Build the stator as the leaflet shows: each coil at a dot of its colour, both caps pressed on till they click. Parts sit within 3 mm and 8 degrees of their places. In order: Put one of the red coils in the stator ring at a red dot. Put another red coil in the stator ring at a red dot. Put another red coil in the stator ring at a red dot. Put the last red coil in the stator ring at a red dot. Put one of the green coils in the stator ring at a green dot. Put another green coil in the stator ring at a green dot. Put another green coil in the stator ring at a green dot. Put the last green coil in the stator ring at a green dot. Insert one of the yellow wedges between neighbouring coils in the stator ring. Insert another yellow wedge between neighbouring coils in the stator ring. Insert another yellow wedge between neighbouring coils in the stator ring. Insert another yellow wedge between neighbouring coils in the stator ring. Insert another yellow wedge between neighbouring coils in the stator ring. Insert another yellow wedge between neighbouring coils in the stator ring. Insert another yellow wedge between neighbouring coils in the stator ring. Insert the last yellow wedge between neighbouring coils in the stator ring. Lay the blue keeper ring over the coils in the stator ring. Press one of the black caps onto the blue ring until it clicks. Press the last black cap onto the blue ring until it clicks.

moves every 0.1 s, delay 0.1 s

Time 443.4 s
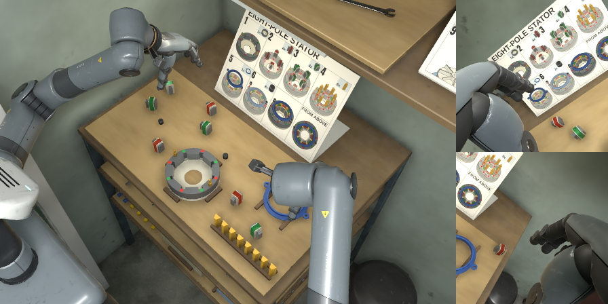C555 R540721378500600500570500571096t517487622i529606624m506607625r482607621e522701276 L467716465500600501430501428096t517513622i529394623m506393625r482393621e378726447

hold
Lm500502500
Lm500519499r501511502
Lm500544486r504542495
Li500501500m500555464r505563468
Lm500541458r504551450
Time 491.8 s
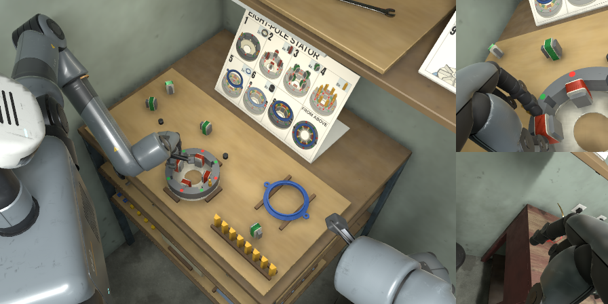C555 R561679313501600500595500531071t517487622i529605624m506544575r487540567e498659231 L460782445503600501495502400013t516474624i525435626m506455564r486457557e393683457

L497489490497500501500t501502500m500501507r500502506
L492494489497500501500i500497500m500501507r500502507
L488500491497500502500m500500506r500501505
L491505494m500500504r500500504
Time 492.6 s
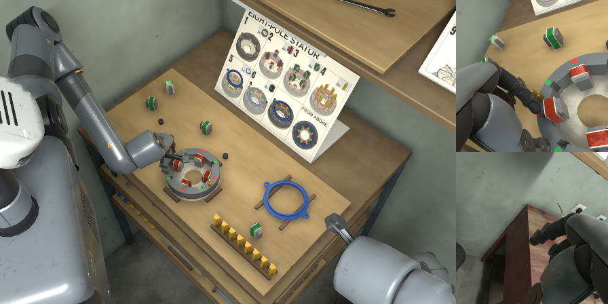C555 R561679313501600500595499531071t517487622i529605624m506544575r487540567e498659231 L455780440500600495495495400018t517477624i526430625m506457574r487459566e392680457

L498503501
L499506500
L501509499
L502510499
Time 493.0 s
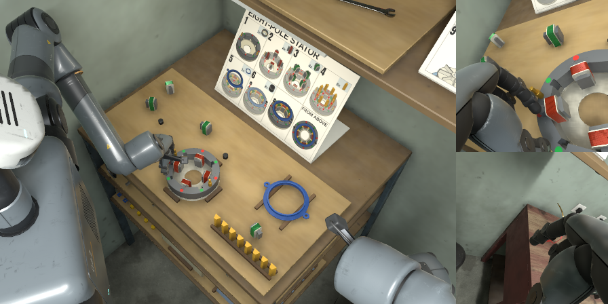C555 R561679313501600500595499531071t517487622i529605624m506544575r487540567e498659231 L455782440500600496495496400017t517477624i526430625m506457574r487459566e392681457

L502510499i500499500
L501506500
hold
hold
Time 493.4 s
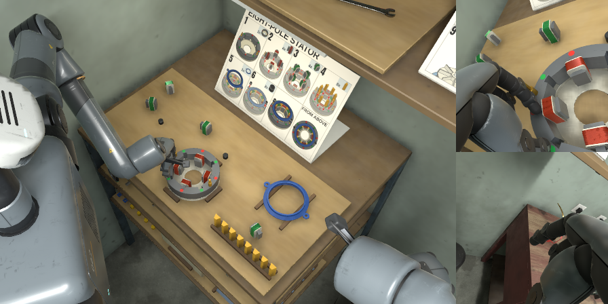C555 R561679313501600500595500531071t517487622i529605624m506544575r487540567e498659231 L455784440500600496495496400017t517477624i526430625m506457574r487459566e392684457

L500487500t500503500i501496500
L499472502t500508500i501490500
L495467514500498500500i501492500
L489471527500497500500
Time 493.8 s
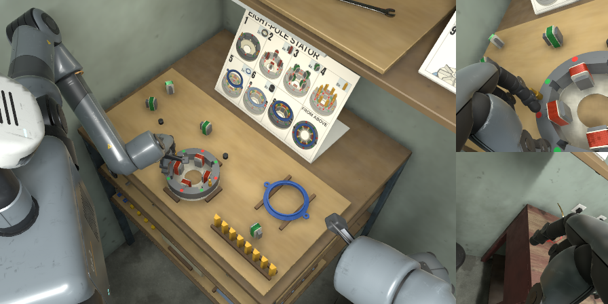C555 R561679313501600500595499531071t517487622i529605624m506544575r487540567e498659231 L455779441500600495495495400022t517480624i526426625m506457574r487459566e392678457

L483486541501495501500i500499500
L478502552501494501500i500501500
L476510558501493500500
L476510558501494500500
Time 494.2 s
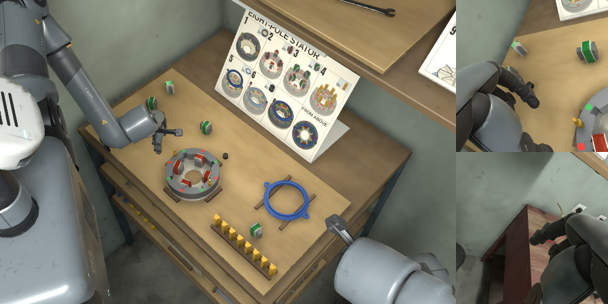C555 R561679313501600500595499531071t517487622i529605624m506544575r487540567e498659231 L447773460500600497503497400030t517485624i526422625m506457574r487459566e391656455

L477510557502494500500
L477509556502493500500
L478509554502493500500
L480508550502494500500
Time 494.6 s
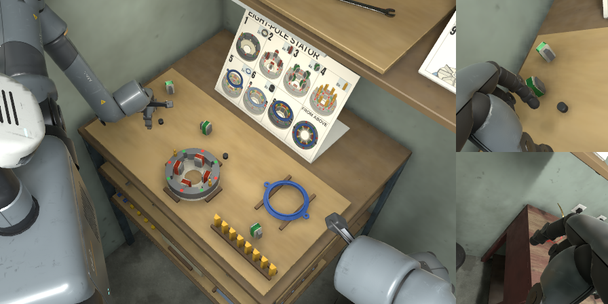C555 R561679313501600500595499531071t517487622i529605624m506544575r487540567e498659231 L437777486500600498513498401029t517485624i526422625m506457574r487459566e391655455

L483507541501496500500
L486505531501497500500
L492503517
L498501505501499500500
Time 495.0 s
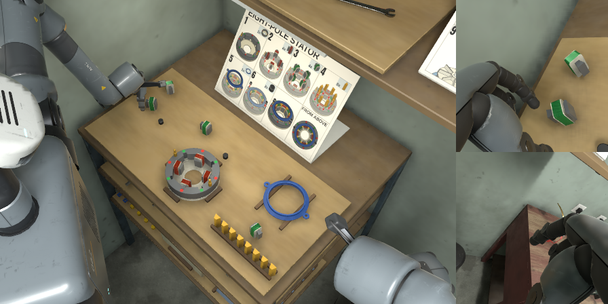C555 R561679314501600500595499531071t517487622i529605624m506544575r487540567e498659231 L430780502500600499519499402029t517485624i526422625m506457574r487459566e390657455

hold
hold
hold
hold
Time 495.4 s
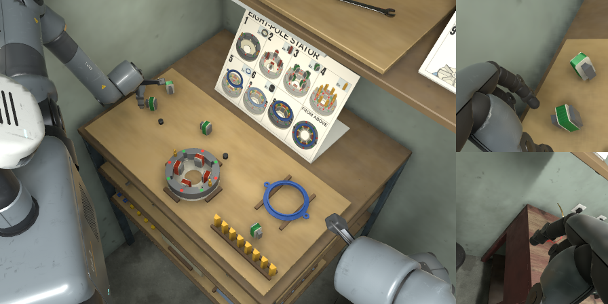C555 R561679313501600500595499531071t517487622i529605624m506544575r487540567e498659231 L430780502500600500520500402029t517485624i526422625m506457574r487459566e390658456

L510504508500501500500t500495500i500505500
L519508514
L515512510500501500500t500495500i500505500
L505514503t500496500i500505500e504516503
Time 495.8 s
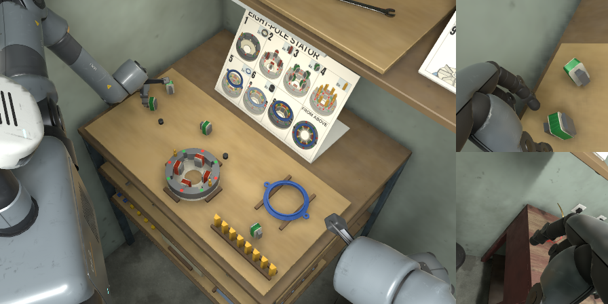C555 R561679313501600500595499531071t517487622i529605624m506544575r487540567e498659231 L434782505500600500519500402024t517482624i526426625m506457574r487459566e390662456

L500512500t500496500i500505500
L500506500t500496500i500505500
L498503499t500496500i500505500
Lt500496500i500505500
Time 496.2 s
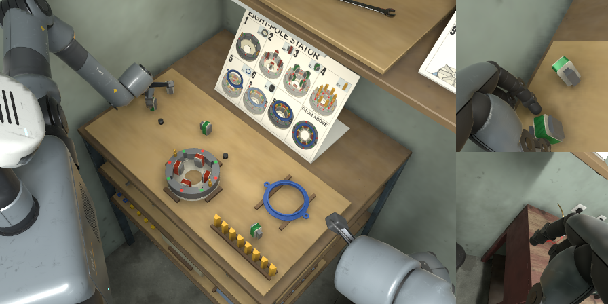C555 R561679313501600500595499531071t517487622i529605624m506544575r487540567e498659231 L436787506500600500518500402016t517477624i525432625m506457574r487459566e391667457

L500500500t500496500i500505500
Lt500496500i500505500
Lt500499500i500502500
Lt500493498i499507497m500500499r500500499
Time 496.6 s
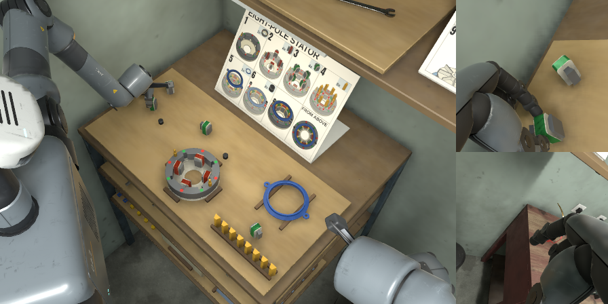C555 R561679313501600500595499531071t517487622i529605624m506544575r487540567e498659231 L435787506500600500518500402011t517474624i525436625m506457574r487459566e391667457

Lt501486496i499513495m500500497r500500497
Lt502481494i499518493
L500497500t503482495i499517494m500500497r500500497
L501494499500501500500m500500497r500500497
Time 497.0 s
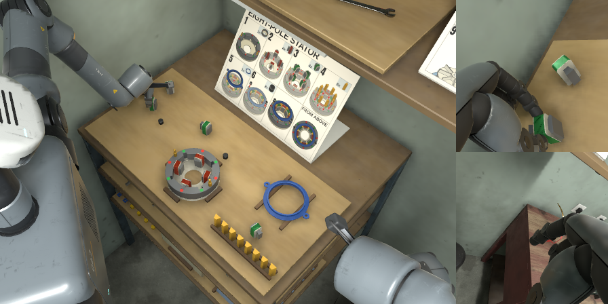C555 R561679313501600500595500531071t517487622i529605624m506544575r487540567e498659231 L435787506500600500518500402008t515472623i525438625m506457572r487459564e391667457

L503486494500503500500i499518493m500500497
L507480487500507500500m500500497r500500497
L515479475500515500500
L523482462500522500500m500500497r500499497
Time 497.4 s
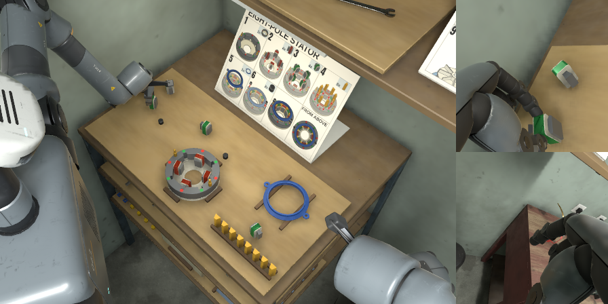C555 R561679314501600500595500531071t517487622i529605624m506544575r487540567e498659231 L438781502500600500510500401008t515472623i525438625m506456568r487459560e391659456

L528485454499526500500
L529487452499527500500
L530487451499528499500t505483495m500499498r500499498
L529487451499528499500
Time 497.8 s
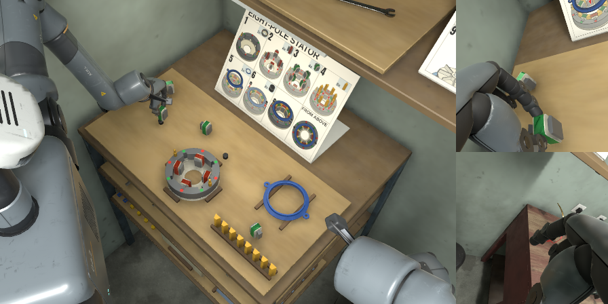C555 R561679313501600500595500531071t517487622i529605624m506544575r487540567e498659231 L450774482499600501471500404008t515472623i525438625m506456565r487458558e391653455

L529487450499529500500
L529488451499528500500
L527493456499525499500
L523501462499522499500
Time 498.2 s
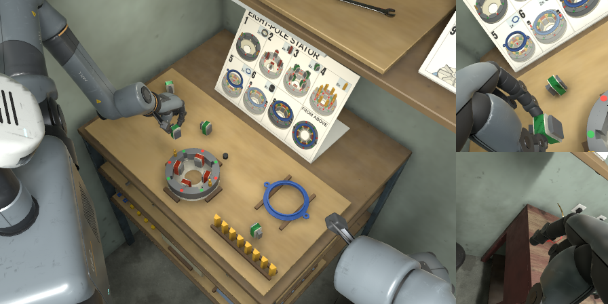C555 R561679313501600500595499531071t517487622i529605624m506544575r487540567e498659231 L461770464499600501439500421009t516472623i525438625m506455564r486458556e392651454

L514512477500514499500
L507519490500506499500
L501514498499501500500
hold
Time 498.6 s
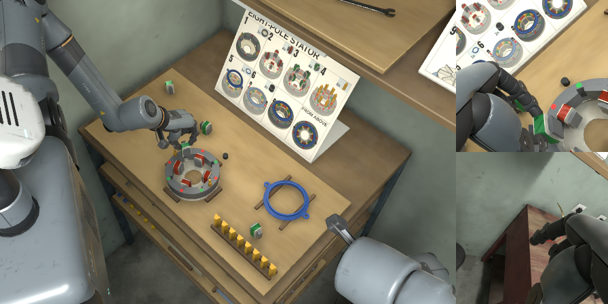C555 R561679313501600500595500531071t517487622i529605624m506544575r487540567e498659231 L468775452500600500422500437009t516472623i525438625m506455564r486458556e391661456

L500500500
hold
L500500499
L499505499500499499500
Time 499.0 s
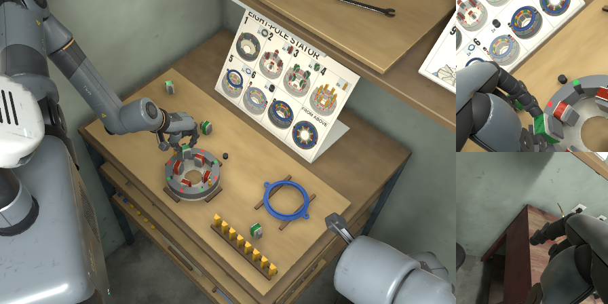C555 R561679313501600500595499531071t517487622i529605624m506544575r487540567e498659231 L467775452500600500423500437009t516472623i525438625m506455564r486458556e391661456

L499510499500497498500
L499509499
L499506499
L499504499
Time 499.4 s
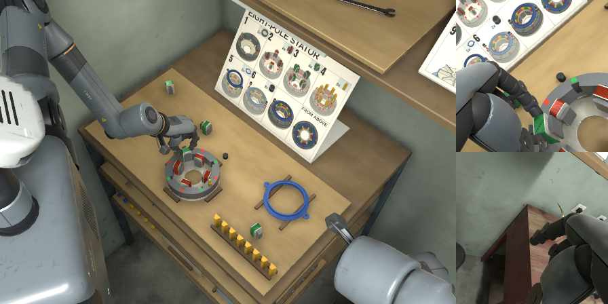C555 R561679314501600500595500531071t517487622i529605624m506544575r487540567e498659231 L467779452502600500424501435009t516472623i525438625m506455564r486458556e390666457

L499503499
L500502500
L501501501
L500501501
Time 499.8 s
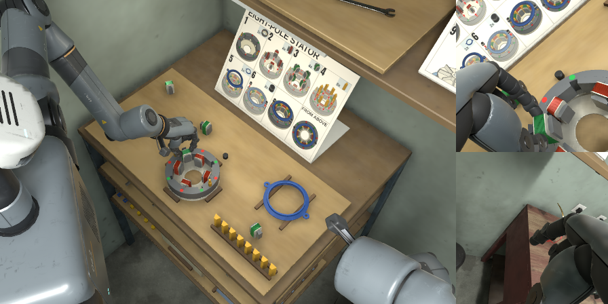C555 R561679313501600500595500531071t517487622i529605624m506544575r487540567e498659231 L467780452502600500424501435009t516472623i525438625m506455564r486458556e390667457

L499501500
L499502500
L500503500
L500505500
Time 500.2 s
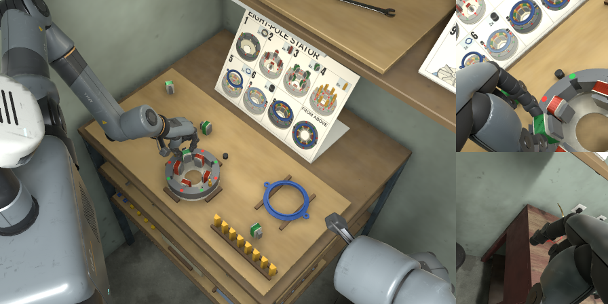C555 R561679313501600500595500531071t517487622i529605624m506544575r487540567e498659231 L467781452502600500424501435009t516472623i525438625m506455564r486458556e390667457

L499506501t505482495
L499505501
L500505500
hold
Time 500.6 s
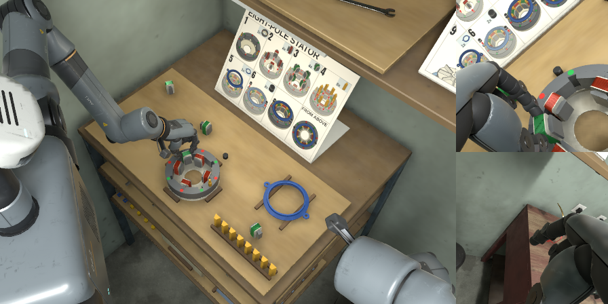C555 R561679313501600500595500531071t517487622i529605624m506544575r487540567e498659231 L467783453502600500424501435009t517472623i525438625m506455564r486458556e390670457

hold
hold
hold
hold
L500498499
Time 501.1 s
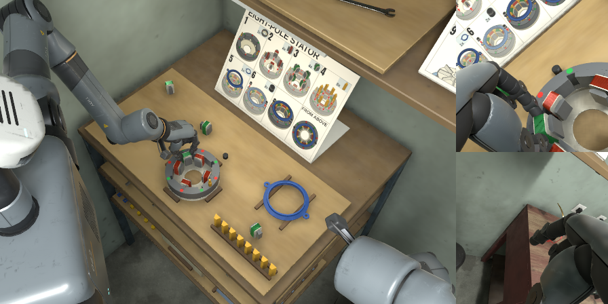C555 R561679313501600500595500531071t517487622i529605624m506544575r487540567e498659231 L467784453502600500424501435009t517472623i525438625m506455564r486458556e390671457

hold
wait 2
L499500500t502491498i499509497
L499501500t500499500i500501500
Lt500501500i500499500
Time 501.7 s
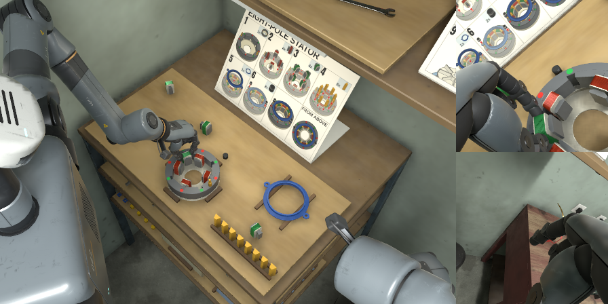C555 R561679313501600500595500531071t517487622i529605624m506544575r487540567e498659231 L467784452502600500424501435010t517473623i525437625m506455564r486458556e390671457

L500499500t500502500i500499500
L500494499501500499500t500502500i500499500
L500488499503500498500t500503500i500496500m500500501r500500501
L502487503503500497500i500494500m500501505r500501505
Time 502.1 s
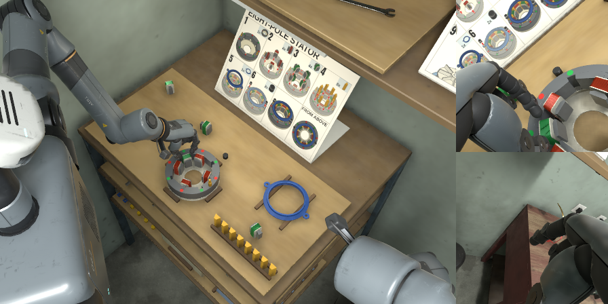C555 R561679313501600500595500531071t517487622i529605624m506544575r487540567e498659231 L467782452503600501424503435013t516475623i525436625m506455564r486458556e390670457

L505489506502500497500m500500506r500502507
L507494511503500498500m500500506r500502507
L507500514503500498500m500500506r500501505
L505506510r500500503
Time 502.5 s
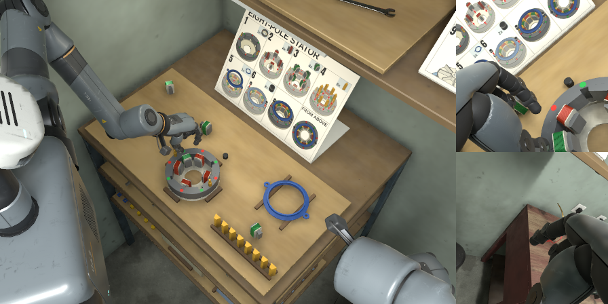C555 R561679313501600500595499531071t517487622i529605624m506544575r487540567e498659231 L470778456506600506424509435017t516477623i526430625m506456571r487460564e390667457

L502509504m500500503r500500502
L500509501
L500508500
L500507500
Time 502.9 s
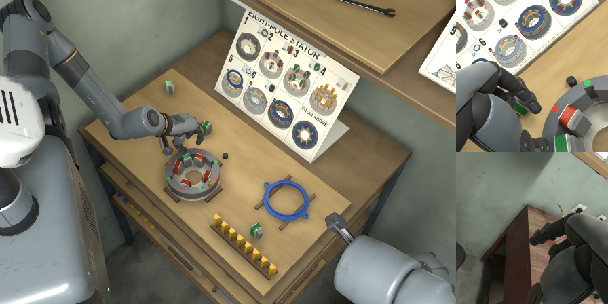C555 R561679313501600500595499531071t517487622i529605624m506544575r487540567e498659231 L471782458507600506424510435017t516477623i526430625m506456575r487460566e390672457

L500507500
hold
hold
hold
L500488500t500504500i500497500
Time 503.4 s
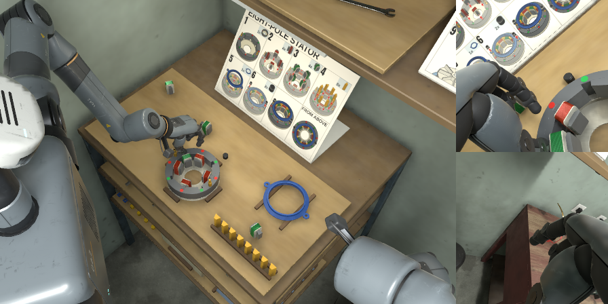C555 R561679313501600500595499531071t517487622i529605624m506544575r487540567e498659231 L471784458507600506425510435017t516477623i526430625m506456575r487460566e390674457

L501476502500498500500t501510500i501492500
L502476515499489501500t501508500
L504485529497480501500t500505500
L506498539496474502500
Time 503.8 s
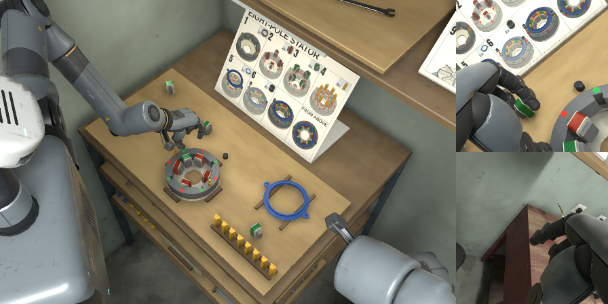C555 R561679313501600500595499531071t517487622i529605624m506544575r487540567e498659231 L471777461506600506429509430028t517484623i526424625m506456575r487460566e390667457

L505509543496471503500e512516504
L505513537496475503500e512521505
L504510529497480503500
L501505515499489502500
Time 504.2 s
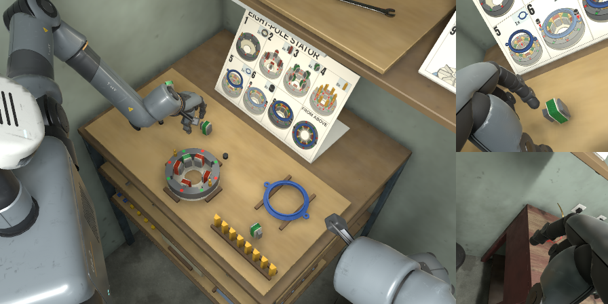C555 R561679313501600500595499531071t517487622i529605624m506544575r487540567e498659231 L473779477502600501462501408030t517486623i526422625m506456575r487460566e394671458

hold
hold
L500500499
L502502500t500497500i500503500
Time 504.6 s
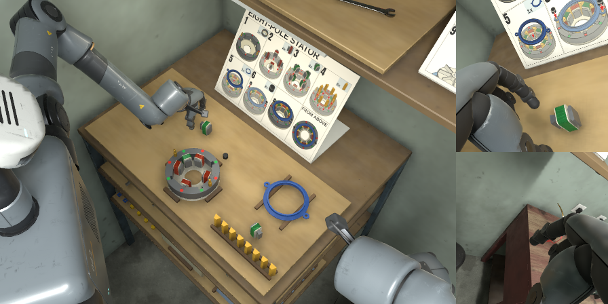C555 R561679313501600500595499531071t517487622i529605624m506544575r487540567e498659231 L473780481500600500471500404030t517486623i526422625m506456575r487460566e396674458

L512505503t500494500i499505500
L521508505
L517512503t500496500i499505500
L506514501t500496500i499505500
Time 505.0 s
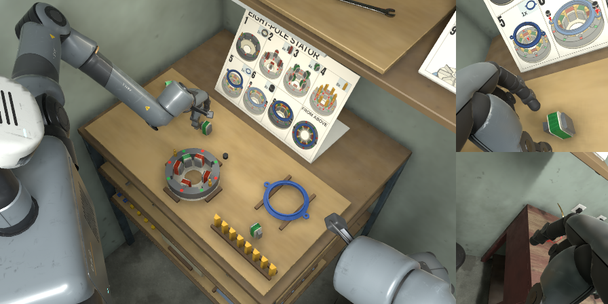C555 R561679313501600500595499531071t517487622i529605624m506544575r487540567e498659231 L478782482500600500471500404024t517481623i526426625m506456575r487460566e398679459

L500511500i499505500
L499507499t500496500i499505500
Lt500496500i499505500
L500501500500501500500t500496500i499505500
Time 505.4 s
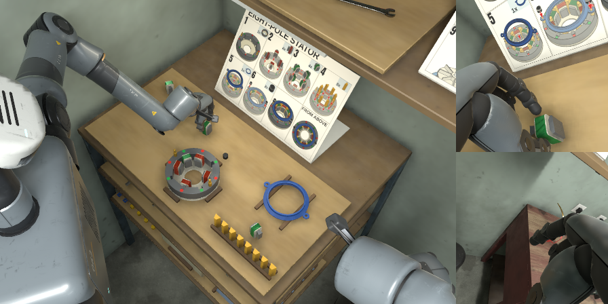C555 R561679313501600500595499531071t517487622i529605624m506544575r487540567e498659231 L480787482500600500471500404016t517477623i525433625m506456575r487460566e399685458

Lt500496500i499505500
Lt500496500i499506500
Li500504498
Lt501490497i499510496m500500498r500500498
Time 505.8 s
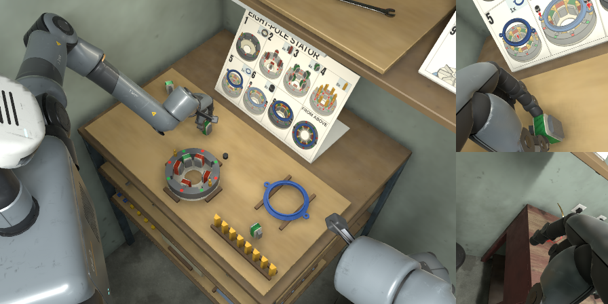C555 R561679313501600500595500531071t517487622i529605624m506544575r487540567e498659231 L480787482500600500470500405011t517474624i525437626m506456575r487460566e399684458

Lt502483495i499516493m500500497r500500497
L500499500t502482495i498517494m500500497
L500497500t503482495m500500497r500500497
L500493499500501500500m500500497r500500497
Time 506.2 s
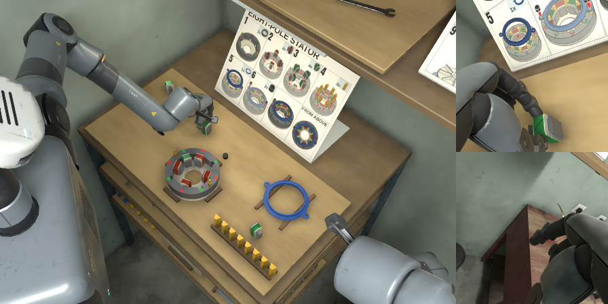C555 R561679313501600500595499531071t517487622i529605624m506544575r487540567e498659231 L480787482500600500470500405009t515473623i525438624m506456572r487460564e399684458

L501486495500507500500m500500497
L501480491500516500500m500500497r500500497
L502480484500527500500
L503483477500537499500i499517493m500500497r500499497
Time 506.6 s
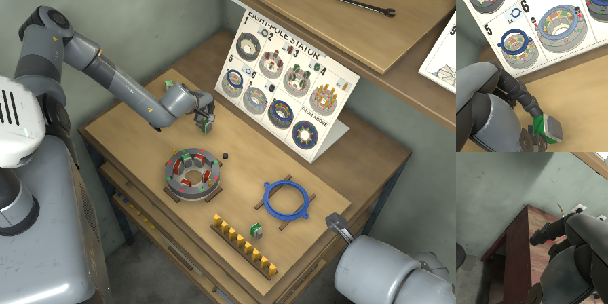C555 R561679313500600500595500531071t517487622i529605624m506544575r487540567e498659231 L480782480500600500459500409009t515473623i525438625m506456568r487460560e397679458

L503486474499542499500
L503489473499543500500t505482495m500500497
L504490473499544500500m500499498r500499499
L504490474499545499500
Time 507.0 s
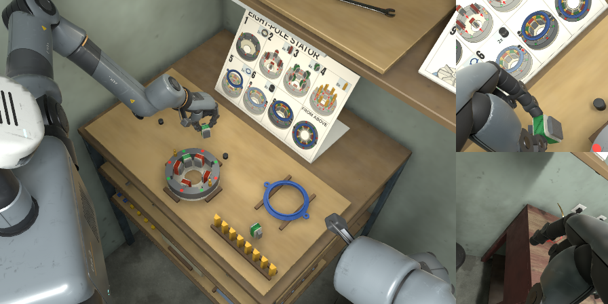C555 R561679313501600500595499531071t517487622i529605624m506544575r487540567e498659231 L481775468499600501411500455009t515473623i525439624m506456565r487459558e393667458

L504491474499544499500
L503492473499545500500
L504492473499545500500
L504494474498544500500e509512503
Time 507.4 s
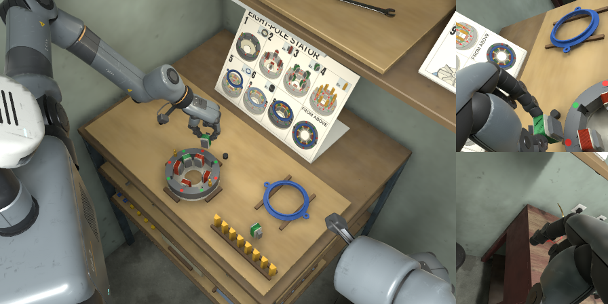C555 R561679313501600500595499531071t517487622i529605624m506544575r487540567e498659231 L483771457500600501402500520010t516473623i525439624m506455564r487458557e396665458

L504497476498541500500e510517504
L502501479499536500500
L503508484499526500500
L502515489499517501500
